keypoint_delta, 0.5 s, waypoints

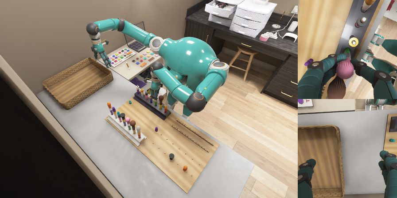R -348 690 942, 0 100 0, 74 0 -67, 126, tips 0 -75 146, 12 74 147, -12 74 147. L 29 809 707, -1 100 -3, 41 4 91, 7, tips 0 13 145, 12 -10 146, -12 -13 146. Base. Camera 955, -2 76 64, 100 2 0

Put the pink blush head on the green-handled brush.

R500499500i500500500m500500500 L502507499513502529481499472t500519500i500478500m500481500
